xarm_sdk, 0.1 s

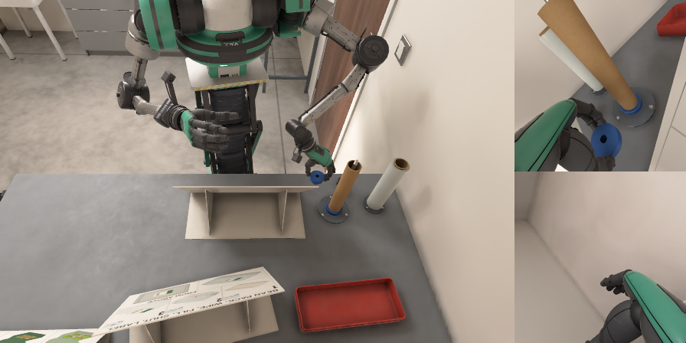R 449 -79 488, 36 93 11, 84 -38 39, 96, tips 15 -12 123, 21 106 124, 4 106 125, -13 107 122, -28 104 102. L 385 252 98, 4 1 -100, -44 -90 -3, 44, tips 14 -17 124, 24 -77 126, 6 -76 125, -10 -43 56, -22 -42 50. Base. Camera 956 -162 987, -57 18 -80, 25 97 4
right.set_servo_cartesian([449.4, -79.2, 488.4, 74.3, -65.8, 173.1])
right.set_gripper_position(850)
right.move_thumb(14.9, -12.0, 123.1)
right.move_index(21.1, 105.6, 124.2)
right.move_middle(4.0, 106.3, 125.3)
right.move_ring(-12.5, 106.7, 121.6)
right.move_little(-28.1, 104.4, 102.2)
left.set_servo_cartesian([384.8, 251.7, 97.6, -178.3, -1.5, -26.2])
left.set_gripper_position(393)
left.move_thumb(14.5, -16.9, 124.4)
left.move_index(24.5, -76.8, 125.6)
left.move_middle(6.2, -75.8, 125.4)
left.move_ring(-10.0, -43.0, 55.8)
left.move_little(-22.1, -42.5, 50.3)
base.move(0.0, 0.0, 0.0)

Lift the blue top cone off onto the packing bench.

right.set_servo_cartesian([449.2, -79.4, 488.5, 74.2, -65.8, 173.2])
left.set_servo_cartesian([383.3, 254.0, 52.7, -179.2, -0.1, -25.8])
left.set_gripper_position(262)
left.move_thumb(19.0, -62.7, 106.5)
left.move_index(21.5, -51.4, 119.0)
left.move_middle(5.5, -51.9, 116.5)
left.move_ring(-10.2, -42.4, 56.2)
left.move_little(-21.7, -42.5, 50.2)
